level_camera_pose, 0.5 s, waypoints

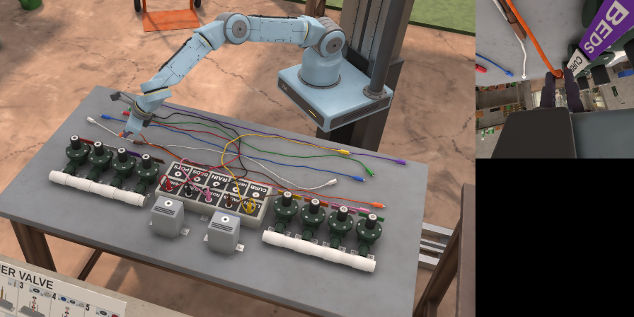R -321 1181 1341, -55 84 -4, -4 -7 -100, 13. Base. Camera 1268, 2 69 72, 100 -3 0
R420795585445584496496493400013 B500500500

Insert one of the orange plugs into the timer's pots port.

R436785583474596506445490417000
